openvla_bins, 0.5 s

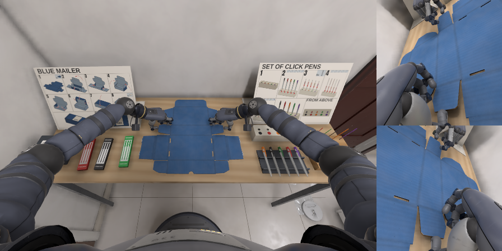R 157 10 793, -10 56 83, -94 -31 10, 26, tips 17 20 105, 16 77 107, 6 43 74, -10 40 66, -22 39 59. L -131 9 794, 10 55 83, -95 31 -10, 25, tips 17 -21 105, 16 -78 108, 6 -44 74, -10 -40 66, -21 -39 60. Base. Head 0 54. Camera 669, 0 -58 -81

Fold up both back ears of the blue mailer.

131 134 137 128 128 129 74 128 126 129 128 128 128 128 128 128 128 128 128 128 128 128 125 135 137 127 127 128 77 127 130 129 128 128 128 128 128 128 128 128 128 128 128 128 128 128 128 128 128
